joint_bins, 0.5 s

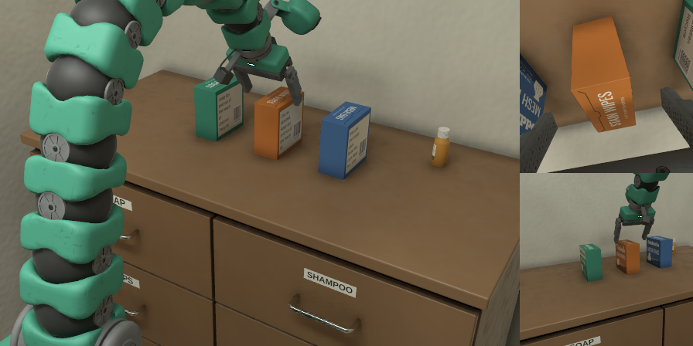R joints -10 5 2 22 -11 15 13, 634 61 1282, 51 0 -86, 0 100 0, 105. Torso joints 430. Camera -412 -566 1776, 74 46 -49, 53 -85 1

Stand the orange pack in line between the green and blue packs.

126 119 127 130 130 134 129 255 128
